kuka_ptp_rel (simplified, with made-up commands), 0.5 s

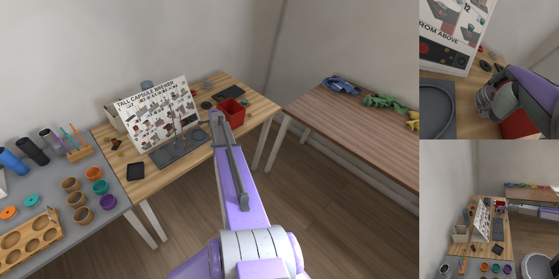R joints 28 73 178 -3 -21 4, 749 -364 56, 22 -12 -97, 84 -48 25, 41, tips 15 16 122, 24 71 123, 6 73 122, -8 28 65, -17 31 56. Torso joints 717. Base. Camera 22 127 894, 55 -36 -75, -55 -84 0

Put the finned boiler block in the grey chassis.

PTP_REL {A1 -1.35, A2 9.60, A3 -28.2, A4 -4.82, A5 -10.01, A6 6.23}
GRIP(25.8)
SET_thumb({thumb_x 2.1, thumb_y 9.3, thumb_z -4.2})
SET_index({index_x -0.7, index_y -4.7, index_z -1.1})
SET_middle({middle_x -0.4, middle_y -4.1, middle_z -1.7})
SET_ring({ring_x -0.2, ring_y 1.1, ring_z -2.0})
